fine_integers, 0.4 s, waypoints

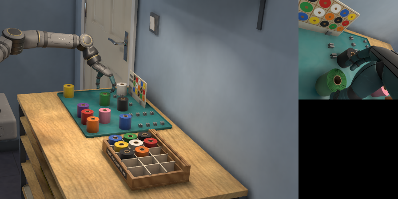R 598 188 79, 0 0 -100, 64 -77 0, 58, tips 12 4 105, 18 74 105, 3 74 105. Base. Camera -74 -1741 803, 39 85 -35, 92 -39 7
59800,18830,7855,29544,10680,-79,5753,1236,416,10456,1781,7438,10530,310,7421,10527,0,0,0

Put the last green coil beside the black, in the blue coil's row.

59794,18677,6518,29545,10681,-79,5340,1236,716,10456,1781,7138,10530,310,7121,10527,4,4,0
